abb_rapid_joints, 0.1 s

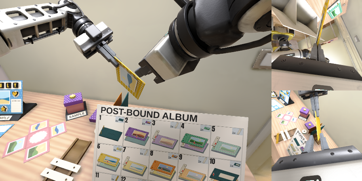R joints 143 44 -100 132 -95 62 42, 390 -53 1187, 73 36 -58, 64 -64 42, 22. L joints 112 15 -99 44 -20 99 65, 490 19 1175, -41 -67 -62, 53 -73 43, 1. Torso joints 376. Base. Camera 130 -8 1275, 87 -8 -49, -9 -100 0
T_ROB_R: MoveAbsJ [143.2,43.5,-100.1,132.0,-95.0,61.5,42.1], vmax, fine, tool0;
T_ROB_R: g_MoveTo 21.9;
T_ROB_L: MoveAbsJ [111.9,14.9,-98.9,44.4,-20.4,99.3,65.4], vmax, fine, tool0;
T_ROB_L: g_MoveTo 1.1;
Set_torso [376.0];
Set_base [0.0,0.0,0.0];

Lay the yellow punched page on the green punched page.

T_ROB_R: MoveAbsJ [143.1,43.7,-100.1,132.0,-95.0,61.5,42.1], vmax, fine, tool0;
T_ROB_L: MoveAbsJ [110.1,19.2,-97.9,48.3,-17.0,97.0,69.6], vmax, fine, tool0;
T_ROB_L: g_MoveTo 0.0;
Set_base [-0.1,0.0,0.0];
